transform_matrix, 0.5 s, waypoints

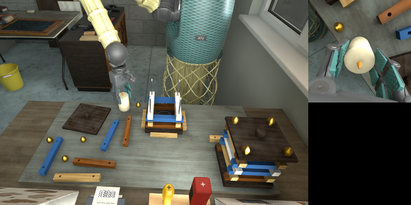R 573 -377 920, 0 0 -100, 74 -67 -1, 53. Base. Camera 1261 -151 1514, -74 -8 -67, -11 99 0
matrix: 0.673 0.739 -0.004 0.573 0.739 -0.673 0.004 -0.377 0.000 -0.006 -1.000 0.920; gripper: 0.053
base: 0.000 0.000 0.000

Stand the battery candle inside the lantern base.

matrix: 0.455 0.890 0.003 0.582 0.890 -0.455 0.000 -0.349 0.001 0.003 -1.000 1.075; gripper: 0.047
